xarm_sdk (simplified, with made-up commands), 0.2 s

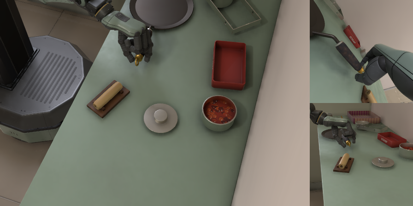R 660 -183 49, 36 -39 -85, 93 9 36, 20, tips 20 29 148, 20 84 150, 8 53 83, -14 50 75. Camera 1010 -949 1122, -19 49 -85, 93 36 0
arm.set_servo_cartesian([660.0, -182.9, 48.9, 157.0, 23.3, 86.0])
arm.set_gripper_position(147)
arm.move_thumb(19.5, 29.4, 148.2)
arm.move_index(20.2, 83.5, 149.9)
arm.move_middle(8.2, 53.4, 82.8)
arm.move_ring(-14.1, 50.1, 74.6)

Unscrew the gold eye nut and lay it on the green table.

arm.set_servo_cartesian([661.1, -181.9, 48.9, 171.0, 24.9, 91.8])
arm.set_gripper_position(143)
arm.move_thumb(19.3, 29.4, 148.2)
arm.move_index(20.8, 83.2, 149.7)
arm.move_middle(8.2, 52.3, 88.4)
arm.move_ring(-13.5, 48.9, 79.0)
